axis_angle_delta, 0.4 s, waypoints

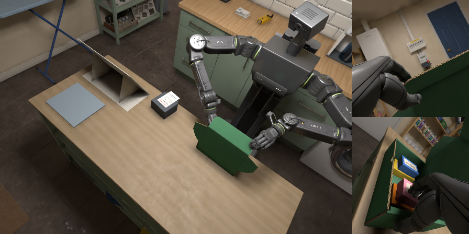R 488 -91 906, 12 13 -98, 40 90 16, 58, tips 13 4 105, 18 74 105, 4 75 105, -11 75 102, -23 77 91. L 549 101 1094, 63 -37 -68, -74 0 -68, 25, tips 13 -21 104, 14 -58 105, 4 -59 106, -10 -60 104, -25 -57 92. Base. Camera 1200 66 1918, -51 -30 -81, -63 77 12

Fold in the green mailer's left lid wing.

right position: -0.1 -0.2 -0.7; rotation: -0.83 0.55 -0.07 1.3; gripper: 5.6; thumb: 0.0 0.0 0.0; index: -0.1 -0.3 0.0; middle: 0.1 -0.2 0.1; ring: 0.0 0.0 0.0; little: 0.0 0.1 0.0
left position: -0.3 5.5 1.1; rotation: -0.18 0.95 -0.25 15.0; gripper: 5.8; thumb: 0.0 1.8 0.0; index: 0.4 -1.6 0.0; middle: 0.0 -1.6 -0.1; ring: 0.0 -1.6 -0.2; little: 0.2 -1.8 0.0
base: 0.0 0.1 0.0
